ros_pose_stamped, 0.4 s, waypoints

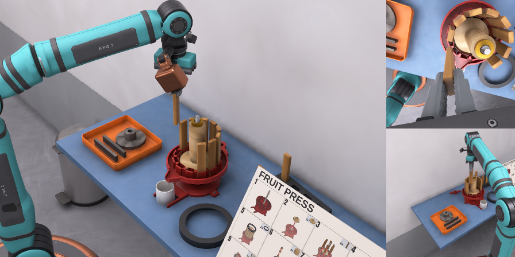R 560 -34 333, 0 0 -100, 75 -66 0, 11. Camera 114 -1301 1165, 30 75 -59, 93 -37 0
pose: {position: {x: 0.5599, y: -0.0337, z: 0.3328}, orientation: {x: 0.910, y: 0.415, z: 0.000, w: 0.001}}
gripper: {position: 0.0110}

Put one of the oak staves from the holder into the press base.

pose: {position: {x: 0.5591, y: -0.0341, z: 0.2587}, orientation: {x: 0.910, y: 0.414, z: 0.000, w: 0.001}}
gripper: {position: 0.0002}
